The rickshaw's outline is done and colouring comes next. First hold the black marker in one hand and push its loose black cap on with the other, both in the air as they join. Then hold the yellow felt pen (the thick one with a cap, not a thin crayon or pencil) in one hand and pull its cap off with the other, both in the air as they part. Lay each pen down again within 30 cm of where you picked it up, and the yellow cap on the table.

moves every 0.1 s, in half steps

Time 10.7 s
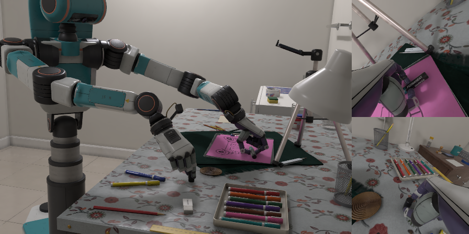C513 R512594506529594517550500414000t516538621i515564622m507532572r492528565l483531557e406542541 L569600566501600500400501506000t518465604i519441604m507468570r492472565l483469557e519552647

R498486501m500501498 L498488501
R497474502499502498500 L492476498501498502500
R492462507498502497500 L484464493500496504500
R483454519495504491500 L466460485502492511500
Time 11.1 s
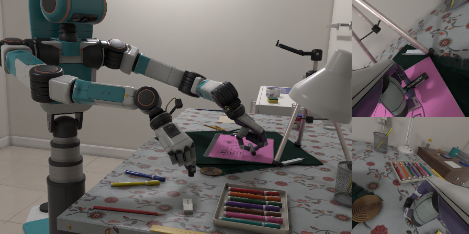C513 R512590506530594516550499413000t516538621i515564622m507533570r492528564l483531557e404540538 L568597566499600500400499505000t518465604i519441604m507468570r492472565l483469557e519551646

R473456532494508485500 L446460478503486517500
R463462547491512480500 L427464473505480520500
R453466555488514475500e435508464 L415472466504476523500
R449470560488516472500e437516472 L412474464505474525500
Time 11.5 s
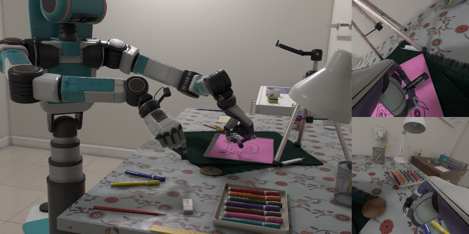C513 R506581514542590507543487410000t516538621i515564622m507533570r492528564l483531557e390540530 L555589561487599502401487492000t518465605i519441604m507468570r492472565l483469557e518551637

R448472562487516470500e448526482 L409474463506474526500e487490438
R449472564486516471500 L409474463506476526500e490476443
R449472564486516471500 L410476465506476526500e494464450
R449470564487516470500 L411476466506474526500e497450455
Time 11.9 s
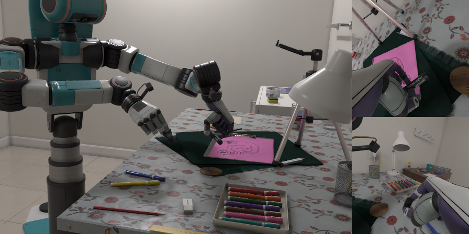C513 R495573529563577489524467409000t516538621i515564622m507533570r492528564l483531557e381546528 L531583552465594501410467471000t518465605i519441604m507468570r492472565l483469557e515546625

R448474562487516470500 L409476467505474529500e497444460
R450472561486516471500 L409474467504474527500e493450460
R451472563486516471500 L410474465504474527500e488460460
R452474565486518471500 L410476465504476527500e487464461
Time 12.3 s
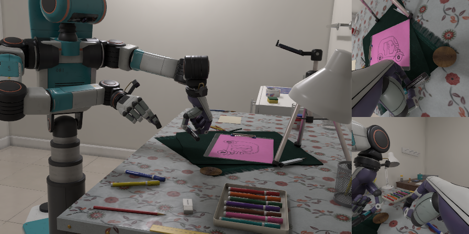C513 R485567541575561476507456411000t515538621i515564622m507533570r492528564l483531557e380553530 L513578546450586498423454455000t518465605i519441604m507468570r492472565l483469557e513536616

R454474564486518471500 L408478466504476527500e486464464
R454474564486516471500e519560537 L415478469503476526500e487466470
R453476562486516471500e515580549 L427480473504478523500e488470475
R460480551488516475500e515572549 L447486480504484519500e492478482
